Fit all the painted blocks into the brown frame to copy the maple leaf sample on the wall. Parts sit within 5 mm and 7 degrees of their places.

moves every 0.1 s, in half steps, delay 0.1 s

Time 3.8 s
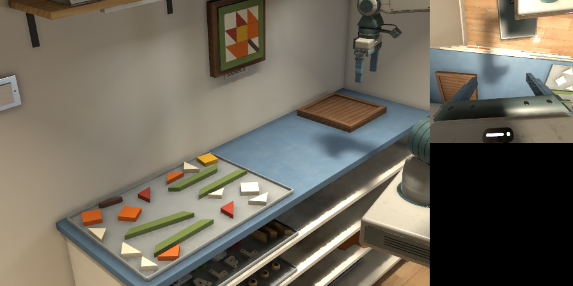C526 R616646672500600500443500418110e682582614

hold
B500500503
B501500510
B502500522
R498500500 B502500535
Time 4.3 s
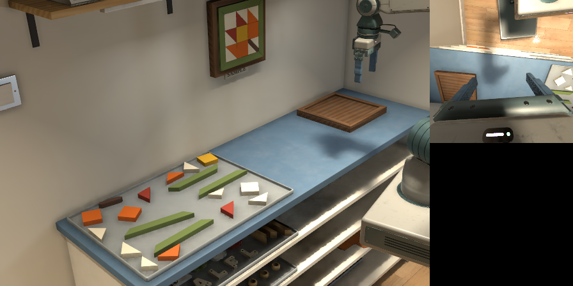C526 R613646671500600500445500417110e681582614

B503500546
B504500555
B505500562
R498500498 B505500570
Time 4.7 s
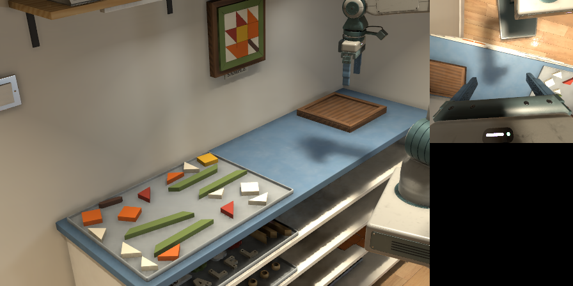C526 R598646664500600500458500409110e674582618

B505500576
B505500581
B506501584
B506501586
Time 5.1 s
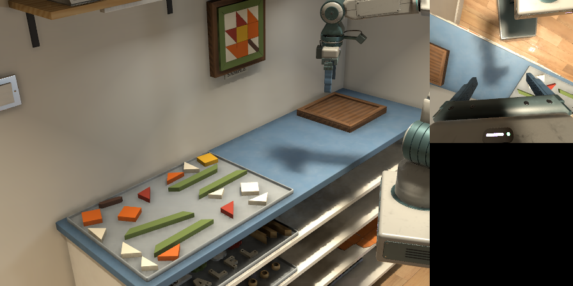C526 R579646650500600500479500402110e662582622

B506501586
B506501584
B506501581
B505501577
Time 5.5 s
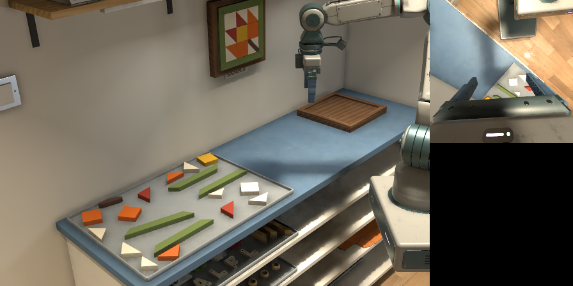C526 R559646629500600500505500400110e649582624

B505500570
B504500563
B504500554
B503500545
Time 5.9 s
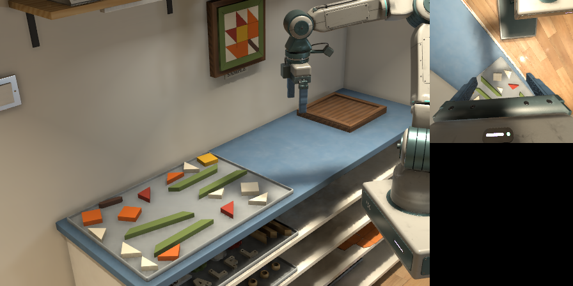C526 R551646612500600500522500402110e639582622

R500500502 B503500533
R500500502 B502500522
B501500511
R500500502 B503500508
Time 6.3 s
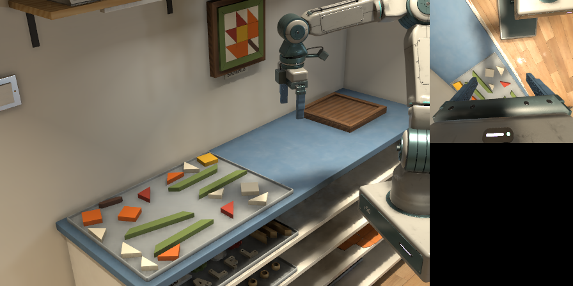C526 R548646607500600500528500404110e635582622

B511500514
B522501529
R497500496 B532501544
B541502556
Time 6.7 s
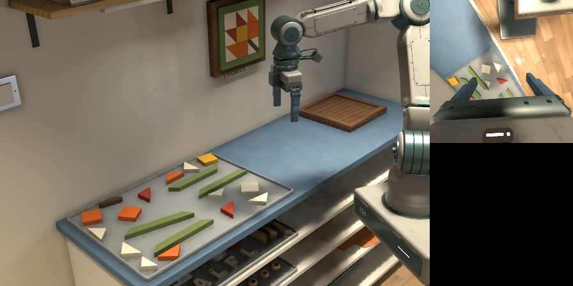C526 R537646595500600500536500407110e625582618

R500500498 B549503564
B555504573
B558504577
R500500498 B560505579
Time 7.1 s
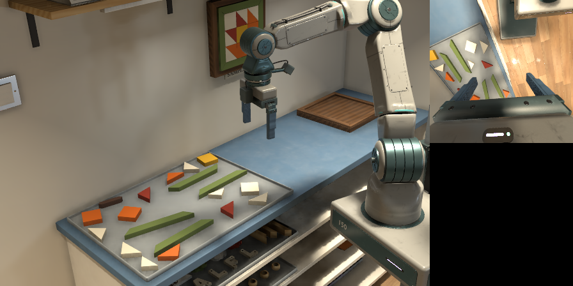C526 R515646563500600500555500416110e597582605

B559505579
R500500498 B557504576
B552504567
B547503559
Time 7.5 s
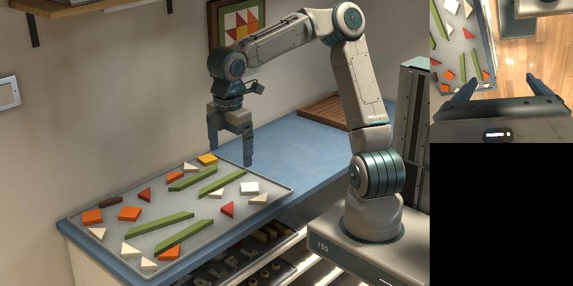C526 R500646527500600500571500430110e571582585

B538502550
B529501537
B518501524
R501498504
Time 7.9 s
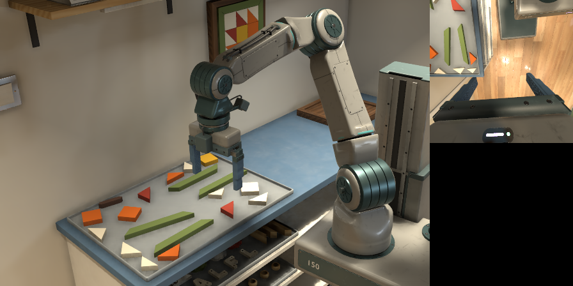C526 R495646509500600500578500437110e558582572

B495501501
B482501496
R503500504 B469501495
B457501495
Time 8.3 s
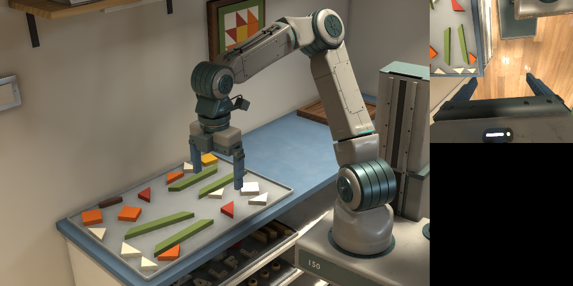C526 R499646516500600500576500435110e563582577

B447500494
B439500491
B434501487
B432501483
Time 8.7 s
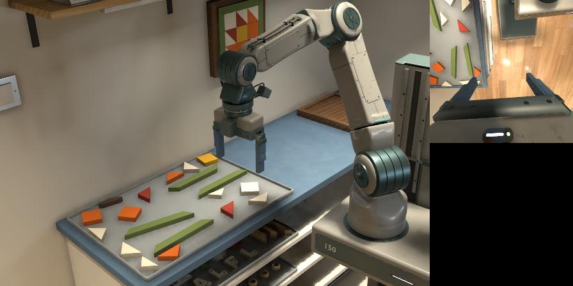C526 R516646540500600500574500433110e579582596

B432501485
B435501487
B441501487
B449501488
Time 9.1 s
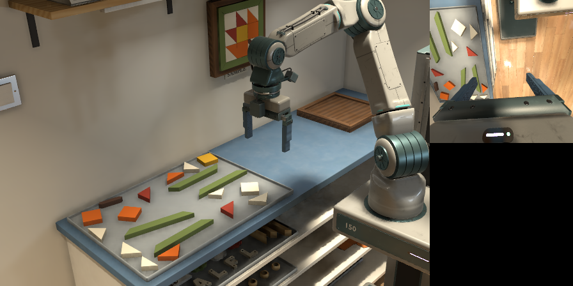C526 R533646563500600500571500430110e599582617

B459500491
B471500494
B484500498
hold
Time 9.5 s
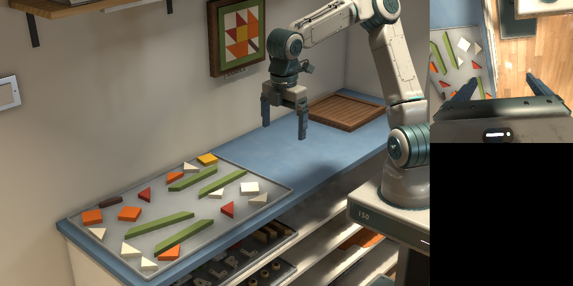C526 R540646572500600500570500429110e609582626

hold
hold
hold
hold
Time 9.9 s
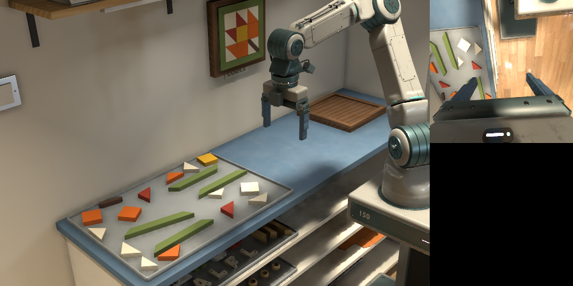C526 R540646571500600500570500429110e609582626

R488510498500500500460 B500500500
R473522498500500500460
R453540495500500500460
R436554493500500500469
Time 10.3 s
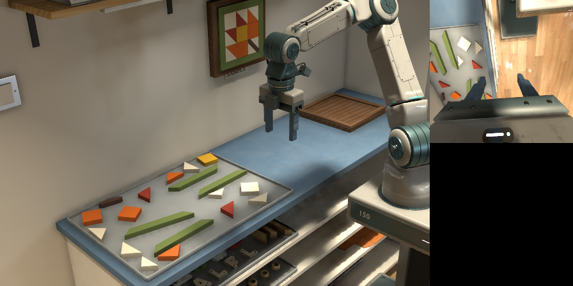C526 R533652571500600500570500429052e604582624

R418570492e412530491
R405580490500502500500e396544497
R399584489
R399584489
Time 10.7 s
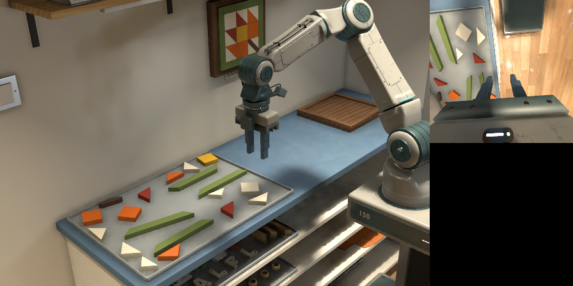C526 R517665569501600500570499428039e584590623

R399586489
R400586491500502502500
R400586491
R400584491
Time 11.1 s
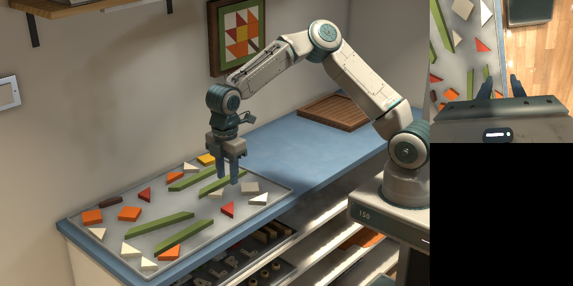C526 R494684567501600500569499428039e564605619

R399586489
R401584488500502502500
R414574491
R428560495
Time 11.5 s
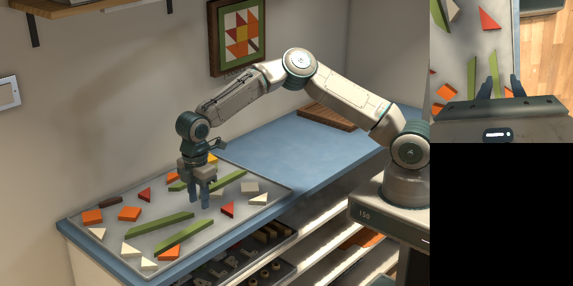C526 R477699565501600500569500427039e549622612

R451542497
R469526498
R486510498
hold
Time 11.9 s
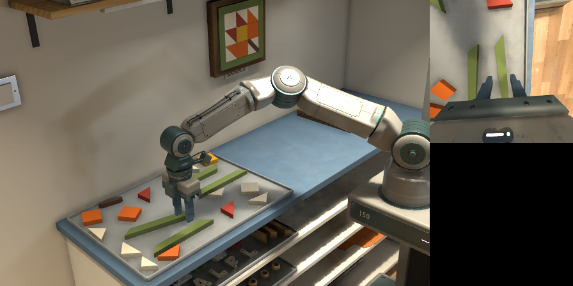C526 R470705564500600500569500427039e544629608

R498500500
hold
R500502500
R497516492
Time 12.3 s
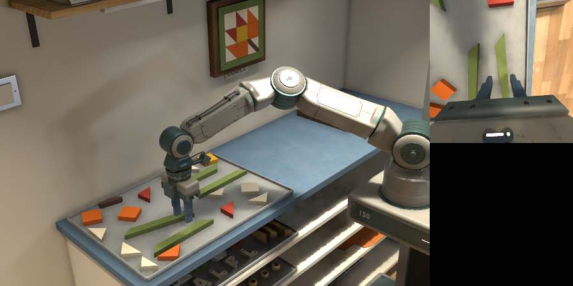C526 R470705564500600500569500427039e544629608

R494532485
R491548483498498500500
R494554489498496500500
R497544496
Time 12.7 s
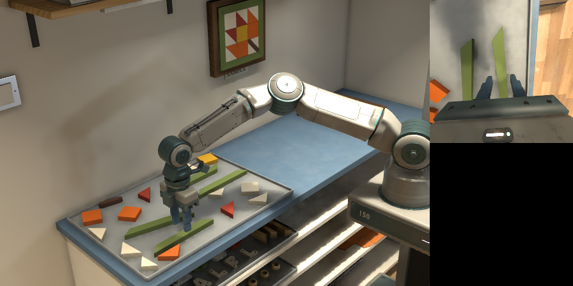C526 R468714562500600499569500428039e542635606

R500528498
R500512500
hold
R500500500
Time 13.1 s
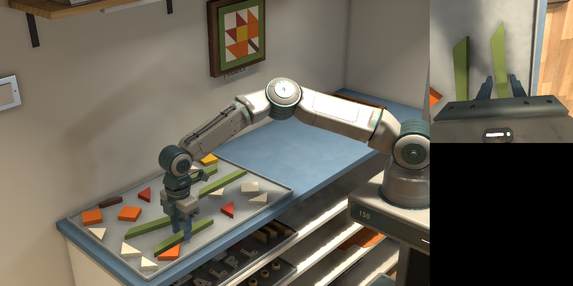C526 R468718562500600499570500428039e541637606

hold
hold
hold
R500500500500500500481
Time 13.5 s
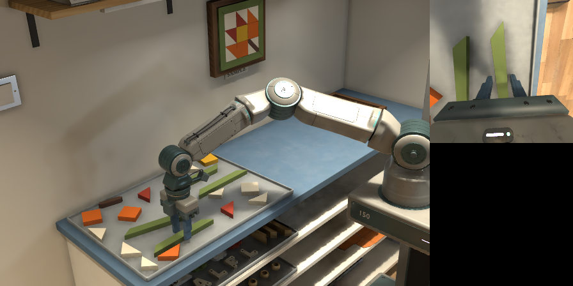C526 R468717561500600499570500428039e541636606

hold
hold
hold
hold
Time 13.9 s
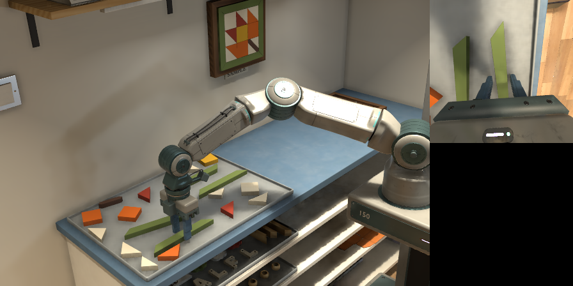C526 R468717562500600499570500428025e541637606

hold
R502490500
R500474500
R505452509500502500500
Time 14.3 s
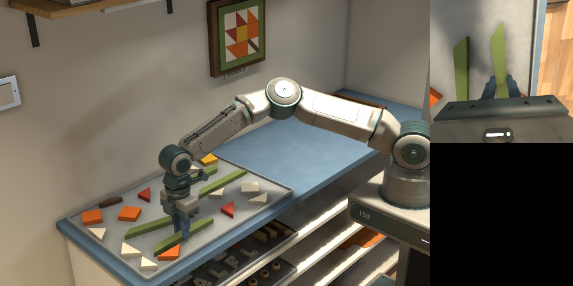C526 R468714561500600499570500428025e541635606

R512434527500508500500
R529436558500518500500
R548456592500532500500
R562480616500544498500
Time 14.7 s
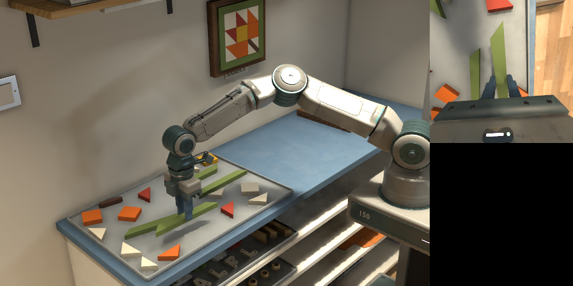C526 R474704572499600500560500420025e548625615

R567490625500552498500e571442580
R567494625500556498500
R569496625502562500500
R568498627502566500500
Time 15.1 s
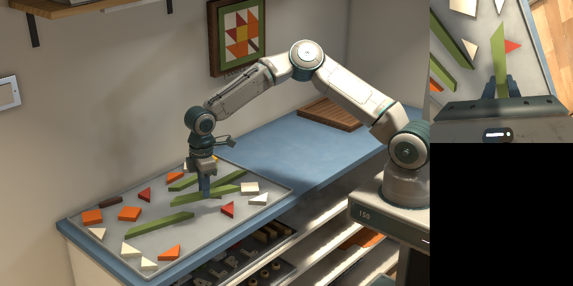C526 R489703601499600500519500402025e564614630

R567496625500570498500
R567496625500574498500
R567496625500576498500
R567496623500578500500
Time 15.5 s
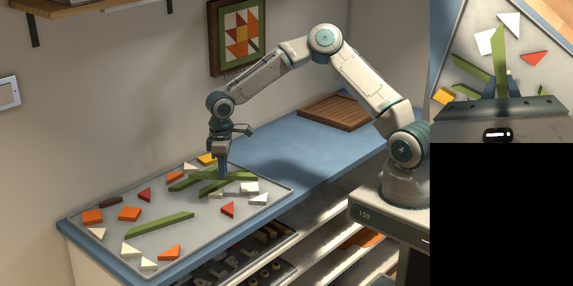C526 R502702627500600500467500406025e579606640

R567496623502580500500e570480534
R567496625502582500500
R567498625500582500500e564496539
R565496626500582500500e565504541
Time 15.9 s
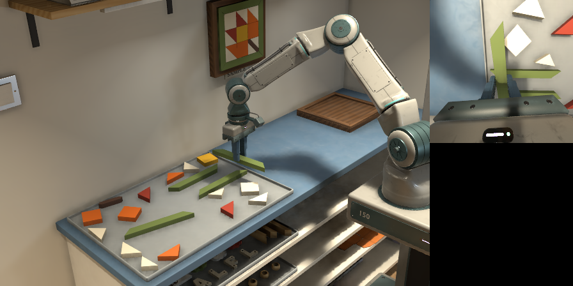C526 R516701652500600500421500439025e593603646

R565496626500580500500e563512543
R565498624502580498500e558512536
R567498623502578498500e556518536
R567498623502576500500e552520535
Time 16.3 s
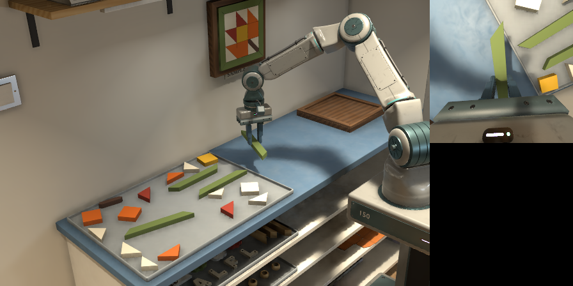C526 R530701678501600500400501491025e605606655

R567496625500574500500e552526535
R565496626500570500500e545530534
R565498626502566500500e542540536
R567498625502562500500e533540531
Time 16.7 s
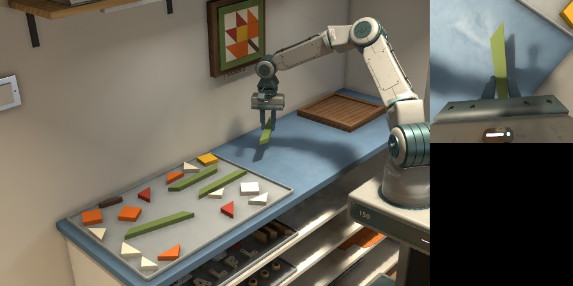C526 R543700704500600500408500539025e615612662

R567498623502556500500e531548534
R562496616502548500500e521550533
R556498603500540500500
R543498583500528500500
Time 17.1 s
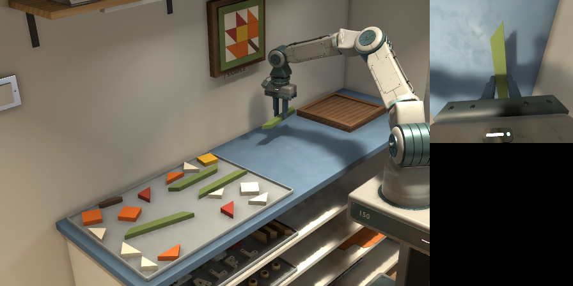C526 R554700724500600500424500565025e619622668

R531498558502518500500
R517498534502510500500
R508500513
R501500504
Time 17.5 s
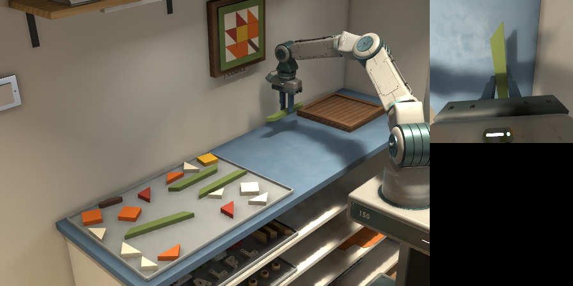C526 R559700733500600500430500572025e619626670

hold
hold
B496500501
B484500505
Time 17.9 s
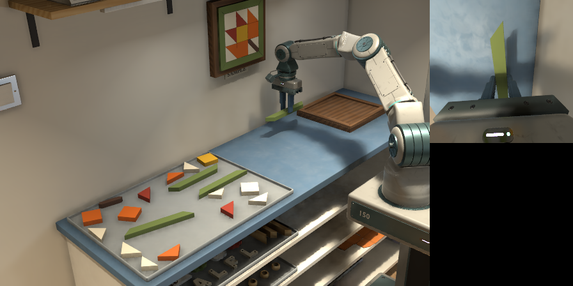C526 R559700733500600500430500571025e619626670

B468500509
B453499514
B446499515
B446499516
